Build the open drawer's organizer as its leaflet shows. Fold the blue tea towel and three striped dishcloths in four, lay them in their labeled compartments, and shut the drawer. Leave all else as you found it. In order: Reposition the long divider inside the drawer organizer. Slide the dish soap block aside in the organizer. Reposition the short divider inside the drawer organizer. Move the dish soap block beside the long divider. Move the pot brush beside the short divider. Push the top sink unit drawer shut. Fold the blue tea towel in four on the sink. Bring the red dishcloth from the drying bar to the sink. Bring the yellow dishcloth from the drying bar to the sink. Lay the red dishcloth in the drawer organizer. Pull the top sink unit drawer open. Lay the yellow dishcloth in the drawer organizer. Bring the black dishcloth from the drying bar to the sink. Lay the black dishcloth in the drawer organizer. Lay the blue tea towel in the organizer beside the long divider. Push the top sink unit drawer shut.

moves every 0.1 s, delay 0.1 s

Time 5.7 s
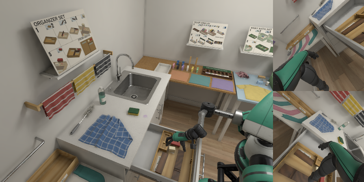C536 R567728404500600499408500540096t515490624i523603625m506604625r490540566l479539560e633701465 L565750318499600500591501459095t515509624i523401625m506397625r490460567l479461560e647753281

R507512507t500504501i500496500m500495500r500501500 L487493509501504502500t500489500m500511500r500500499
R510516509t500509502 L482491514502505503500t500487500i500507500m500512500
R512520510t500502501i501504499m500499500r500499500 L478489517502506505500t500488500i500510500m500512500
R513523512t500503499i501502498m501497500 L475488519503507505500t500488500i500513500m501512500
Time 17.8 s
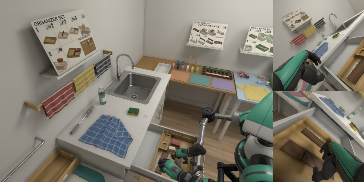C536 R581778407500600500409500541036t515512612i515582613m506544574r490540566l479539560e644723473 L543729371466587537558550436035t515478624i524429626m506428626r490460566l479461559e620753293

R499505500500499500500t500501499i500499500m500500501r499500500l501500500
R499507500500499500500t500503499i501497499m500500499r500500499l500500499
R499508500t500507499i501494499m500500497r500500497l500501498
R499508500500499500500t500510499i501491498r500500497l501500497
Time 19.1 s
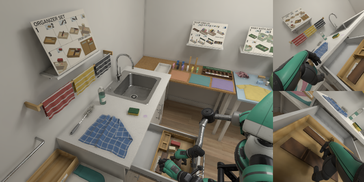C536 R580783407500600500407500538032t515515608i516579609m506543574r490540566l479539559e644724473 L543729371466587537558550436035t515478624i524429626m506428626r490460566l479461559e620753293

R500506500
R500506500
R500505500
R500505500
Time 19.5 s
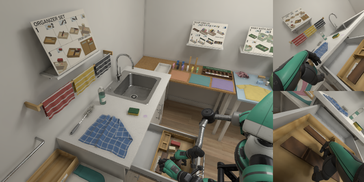C536 R580785407500600500407500538032t515515608i516579609m506543574r490540566l479539559e644725472 L543729371466587537558550436035t515478624i524429626m506428626r490460566l479461559e620753293

R501504500
R501504500
R500504500
R500503500
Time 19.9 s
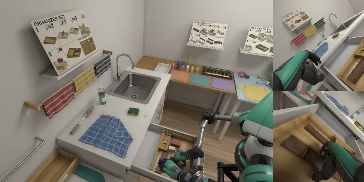C536 R580787407500600500408500538032t515515608i516579609m506543574r490540566l479539559e645726472 L543729371466587537558550436035t515478624i524429626m506428626r490460566l479461559e620753293

R500503500
R500503500
R500503500
R500503500
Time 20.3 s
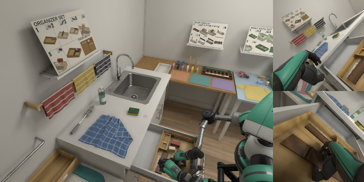C536 R580789407500600500407500538032t515514608i516579609m506543574r490540566l479539559e645726472 L543729371466587537558550436035t515478624i524429626m506428626r490460566l479461559e620753293

R500505500
R500500500
hold
hold
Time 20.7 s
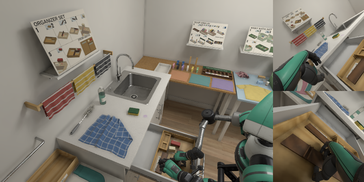C536 R580789407500600500408500538032t515514608i516580609m506543574r490540566l479539559e645726472 L543729371466587537558550436035t515478624i524429626m506428626r490460566l479461559e620753293

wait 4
R500501500
hold
R500502500t501500499
Rt501505498i500495499
Ri501495499
hold
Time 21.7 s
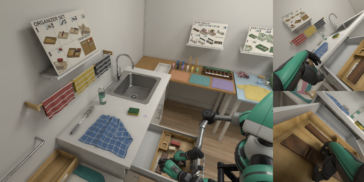C536 R580789407500600500408500538031t516515608i516578608m506543574r490540566l479539559e645726472 L543729371466587537558550436035t515478624i524429626m506428626r490460566l479461559e620753293

R501501500t500500501i500501500
Rt500502500i500498500m500500497r500500497l500500498
R501502500
Rt500505499i500495499m500500497r500500497l501500497
R501502500500500500500i501495499m500500497r500500497
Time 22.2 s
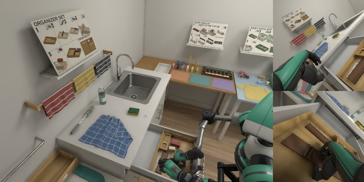C536 R580790407500600500408500538028t516518607i516577608m506544571r490540563l479539557e645726472 L543729371466587537558550436035t515478624i524429626m506428626r490460566l479461559e620753293

Rm500500497r500500497l501501498
Rm500500497r500500497l500500498
R500502500m500500497r500500497l500500498
hold
Rm500500497r500501498l500501498
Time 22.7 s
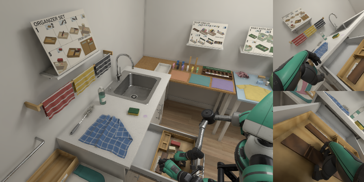C536 R580790407500600500408500538027t516518607i516577607m506544567r491540559l479540554e645726472 L543729371466587537558550436035t515478624i524429626m506428626r490460566l479461559e620753293

hold
hold
Rm500501499r499502499l500501500
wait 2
R501501500
R501499500
R500497500
R500494500
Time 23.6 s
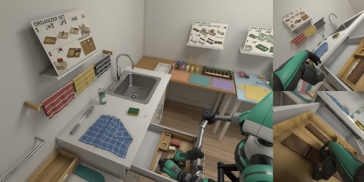C536 R580790407500600500408500538028t516518607i516577607m506545564r490542557l478541552e645726472 L543729371466587537558550436035t515478624i524429626m506428626r490460566l479461559e620753293

R500492500
R500491500
R500490500
R500490500
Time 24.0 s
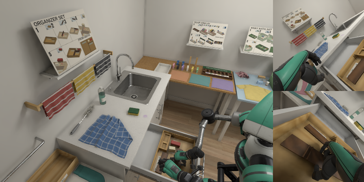C536 R580787407500600500408500538027t516518607i516576608m506545564r490542557l478541552e645725472 L543729371466587537558550436035t515478624i524429626m506428626r490460566l479461559e620753293

R500491500
R500492500t501504498
R500493500
R500495500
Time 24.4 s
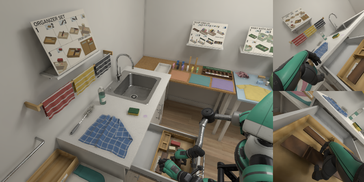C536 R580783407500600500408500538027t516518607i516576608m506545564r490542557l478541552e644724473 L543729371466587537558550436035t515478624i524429626m506428626r490460566l479461559e620753293

R500497500
hold
hold
hold
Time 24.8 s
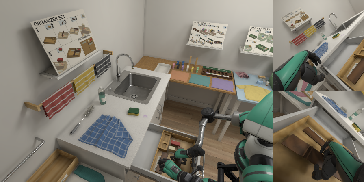C536 R580782407500600500407500538027t517519607i516577608m506545564r490542557l478541552e644723473 L543729371466587537558550436035t515478624i524429626m506428626r490460566l479461559e620753293

R500497500 L500499501t500499500
R500494500 L501499503t500500501i500501500m500501500
R500491501 L501499505501500501500t500499500
R500488501 L501499506
R500484502 L502499508502500502500
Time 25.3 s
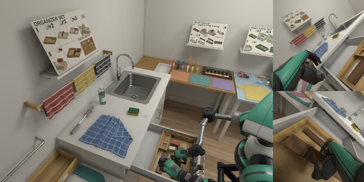C536 R580779407500600500407500538027t517519607i516577608m506545564r490542557l478541552e644722473 L543729372466586538558551436033t515478624i524430625m506429626r490460566l479461559e620753294

R499480502 L502499511502500502500
R499477502 L503499512502500502500
R499475503 L503498513503500503500
R499476504499501498500 L504499513
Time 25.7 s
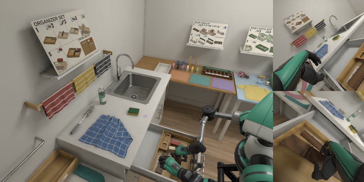C536 R579772408500600500407500538027t517519607i516577608m506545564r490542557l478541552e643719474 L544728376464585539557553437033t515477624i524430625m506429625r490460566l479461559e620754295

R498477504498502497500 L504499513502500502500
R497480505498502497500 L505499513502500502500
R496482506497503496500 L506499513502500502500
R496485507496504494500 L508500512502500502500
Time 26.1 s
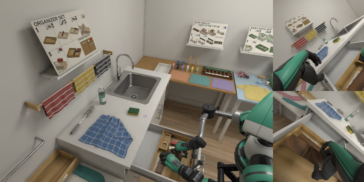C536 R579763410503600498408503540027t517519607i516577608m506545564r490542557l478541552e643715476 L545728381461582542555557439033t515477624i524430625m506429625r490460566l479461559e621756298

R496487507495504493500 L508500511502500502500
R495488508495505492500 L509501512502500502500
R495489508494506491500 L509501512
R495490508494506491500 L509501511502500501500
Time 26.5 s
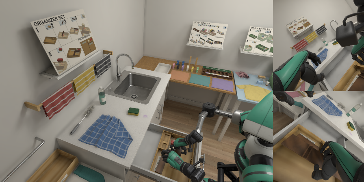C536 R577757413512599491412515545027t517519607i516577608m506545564r490542557l478541552e643713476 L549728386459580545554561441033t515477624i524430625m506429625r490460566l479461559e623758301

R495491508494505491500e499501498 L509500511502500502500
R495490508494505492500 L509500512502500502500
R495491509494505492500 L509500512501500502500
R495490509495506491500 L509500511501500501500
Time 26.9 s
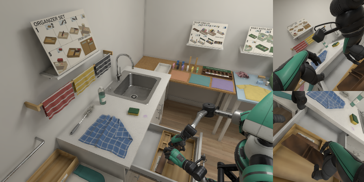C536 R576754416523595480418530549027t517519607i516577608m506545564r490542557l478541552e642712476 L552728391457577547552563443033t515477624i524430625m506429625r490460566l479461559e625760303

R495490509495506491500 L509500511502500501500
R495490508494506491500 L509500511502500502500
R495491508494505492500 L510501512
R495491509494505492500 L509500512501500502500
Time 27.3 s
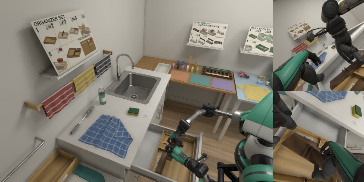C536 R574750420533589470428545553027t517519607i516577608m506545564r490542557l478541552e641711475 L556728396456575548551566444033t515477624i524430625m506429625r490460566l479461559e627762306

R495491509495506492500 L509500512502500502500
R495490509495506491500 L509500511
R496490508494505491500 L509500511502500501500
R496492508494505492500e496490498 L508500510502500502500
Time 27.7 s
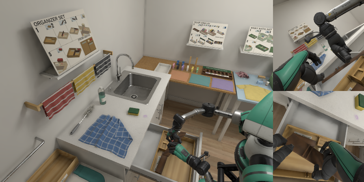C536 R572746423541582460438558554027t517519607i516577608m506545564r490542557l478541552e639709473 L560728401454573550550568446033t515477624i524430625m506429625r490460566l479461559e630764309

R496493508495505493500e497488499 L508500509
R497493507497504495500e497490499 L507500508501501501500
R498494505497503496500e498492499 L505500507
R498496503498502497500e498493499 L503501504
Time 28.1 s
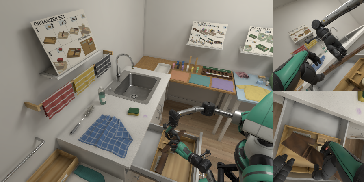C536 R571743426546574451448568553027t517519607i516577608m506545564r490542557l478541552e638705472 L563728405453571552548570447033t515477624i524430625m506429625r490460566l479461559e632766312

R498497502499501498500e499493499 L502500503
Re500496500
L501499500
R501500500500501500500
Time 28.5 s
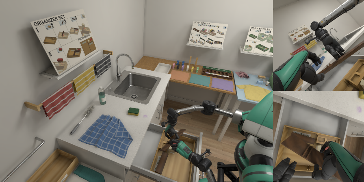C536 R571741427548571448452570552027t517519607i516577608m506545564r490542557l478541552e637703472 L564728406453571552548570447033t515477624i524430625m506429625r490460566l479461559e632766313

hold
hold
L499501501501499501500t500499500i500501500m500501500
L498503502503499502500t500497499i500502499m500503499r500500499
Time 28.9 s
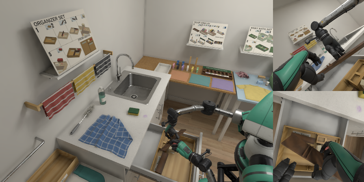C536 R571742427547571448452570553027t517519607i516577608m506545564r490542557l478541552e638703472 L564728406453571552548570447033t515477624i524430625m506429625r490460566l479461559e632766313

L497505502504499502500t500499500i500501500m500502500r500500499
L495507503505499502500t500497500i500502500m500502500
L494509504506499503500t500492499i500504500m500504499r500500498l500500498
L494509505505499503500t500500501i501500500m500499500r500500501l500500501
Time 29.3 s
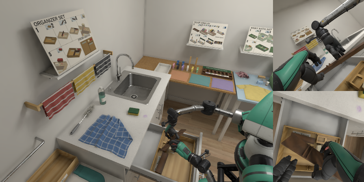C536 R571742427547571448452570553027t517519607i516577608m506545564r490542557l478541552e638703472 L563730407450567555547574452029t515475624i524431625m506432625r490460566l479461559e636767313

L494509505503499502500i500498500r500500501l500500501
L494508506t500504501
L494508506
L495506506
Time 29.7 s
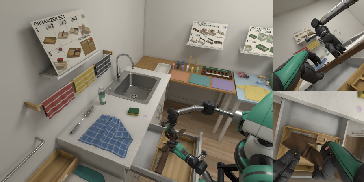C536 R571742427547571448452570553027t517519607i516577608m506545564r490542557l478541552e638703472 L560734409448563558546578456029t515475625i524431625m506431625r490460566l479461560e639768314

L496505505
L498503503
L499501501
hold
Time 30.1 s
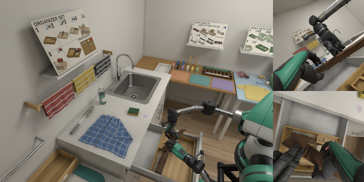C536 R571742427547571448452570553027t517519607i516577608m506545564r490542557l478541552e638703472 L558736412448563558545578456029t515475625i524431625m506431625r490460566l479461560e639768315

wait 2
Lt500494500i500504500m500505500
hold
Lt500494500i500504500m500505500
Lt500495500i500505500m500505500
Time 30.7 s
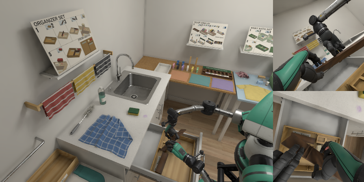C536 R571742427547571448452570553027t517519607i516577608m506545564r490542557l478541552e638703472 L558736412448563558545578456022t515471625i524434625m506435625r490460566l479461560e639768316

Lt500495500m500505500
Lt500495500i500505500m500505500
Lt500495500i500505500m500505500
Lt500495500i500505500m500505500
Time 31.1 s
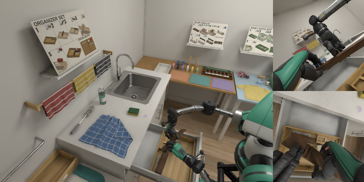C536 R571742427547571448452570553027t517519607i516577608m506545564r490542557l478541552e638703472 L558736412448563558545578456010t515465625i524439625m506440625r490460566l479461560e639768316

Rt498503499 Li500505500m500503500
Lt500500499i500505500m500500499
Lt500491497i499503499m500505498
Lt502478492i498508496m499510495r500500497l500500498
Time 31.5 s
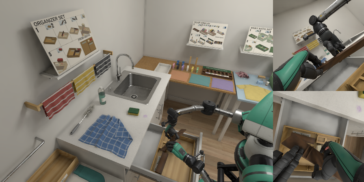C536 R571742427547571448452570553027t517519607i516577608m506545564r490542557l478541552e638703472 L558736412448563558545578456006t515464625i524444626m507443626r490460566l479461560e639768316

Lt503468486i497513494m499514493
Lt504468484i497515493m498515492r500500497l501500497
Lt503469485m498516492r500500497
Lr500500497l501499497
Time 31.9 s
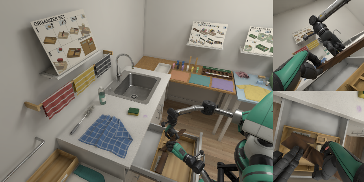C536 R571742427547571448452570553027t516519607i516577608m506545564r490542557l478541552e637703472 L558736412448563558545578456002t515461624i524444625m504444625r490460563l479461557e639768315

Lt504469485r500500497
Lr500500497l500500498
Lr500499497l500500498
hold
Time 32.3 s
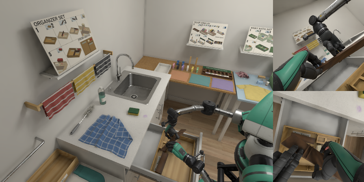C536 R571742427547571448452570553027t516519607i516577608m506545564r490542557l478541552e637703472 L558736412448563558545578456002t515461625i524444625m504444625r490460560l479460554e639768315

hold
Rt500502500i500497500 Lr500499498l500499499
Rt501500500i500500501
Rt499499500i500501500
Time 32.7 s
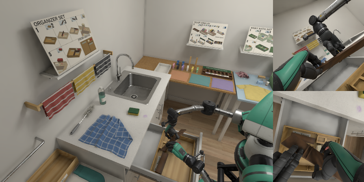C536 R571742427547571448452570553027t516518607i516577608m506545564r490542557l478541552e637703472 L558736412448563558545578456002t515461625i524444625m504444625r490459557l479459552e639768315

Rt499498500i500502499 Lm501516491r499499499l500499499
R500500500t499497501i499502501
Rt500497502i499503503
Rt500493508i500504508m500499504r500498502l500499502
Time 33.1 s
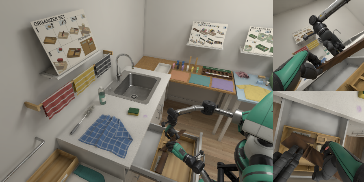C536 R571742427547571448452570553031t515516607i516579609m506545564r490542557l478541552e638703472 L558736412448563558545578456002t515461625i524444625m505444625r490458556l478458551e639768315

Ri500505507m500499507r500499504l500499504
Ri500503504m500499507
Rm500500505r500500502l500500503
Rm500500503r500500502
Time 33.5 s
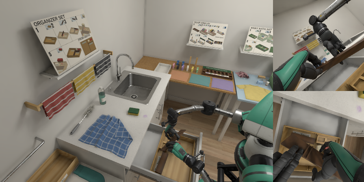C536 R571742427547571448452570553040t515509615i515585616m506543572r490541561l478540556e638703472 L558736412448563558545578456002t515461625i524444625m505444625r490458556l478458551e639768315

Rm500500502r500500502l500500502
Rr500500502
Rm500500501r500500502l501500501
Rr500500502
Rl501499501
Rr500499501
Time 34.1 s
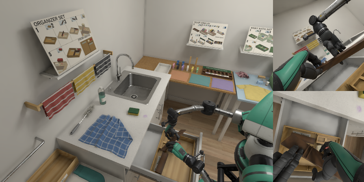C536 R571742427547571448452570553040t515510615i515585616m506543574r490541565l478540559e637703472 L558736412448563558545578456002t515461625i524444625m505444625r490458556l478458551e639768315

Rr500499501
hold
R500499500
R500498501
R499497502
R498496503
R497495503
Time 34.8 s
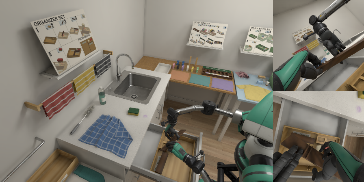C536 R570741427547571448452570553040t515510615i515585616m506543574r490540566l479539559e637703472 L558736412448563558545578456002t515461625i524444625m505444625r490458556l478458551e639768315

R496494503
R496493504
R496493504
R496493505
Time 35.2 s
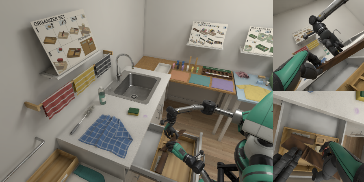C536 R569739429547571448452570552040t515510615i515585616m506543574r490540566l479539559e636701471 L558736412448563558545578456002t515461625i524444625m505444625r490458556l478458551e639768315

R496493505
R496493504 Lt503469485i497515493r500499500
R496493504
R496493504
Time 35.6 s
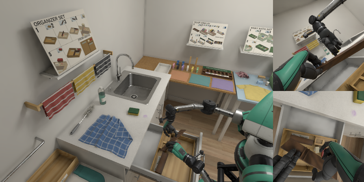C536 R567736431548571448452571552040t515510615i515585616m506543574r490540566l479539559e636699470 L558736412448563558545578456002t515461625i524445625m505444625r490457556l478458551e639768315

R497494504500499501500
R497495504501499502500
R498495504503498503500
R499496503504497503500
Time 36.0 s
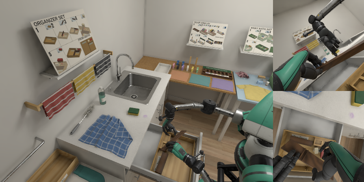C536 R566734432547572449451570552040t515510615i515585616m506543574r490540566l479539559e635698469 L558736412448563558545578456002t515461625i525445625m505444625r490457556l478458551e639768315

R500497502504497504500 L499499499
R500498502504497505500 L496499495499502499500
R500498503504497505500 L492498490497503497500
R500498503505496505500 L486497484495504496500
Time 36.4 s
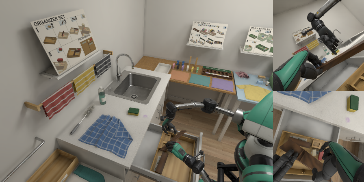C536 R565733434545577455445563554040t515510615i515585616m506543574r490540566l479539559e636696471 L557736411449563558545577455002t515461625i525445625m505444625r490457556l478458551e637768314

R500498503505496505500 L480496478493506495500
R500498502504497505500 L477495474491508494500
R500498502504497505500 L475495471490508493500e463468466
R500498503505496505500 L476495472490509494500e469467471
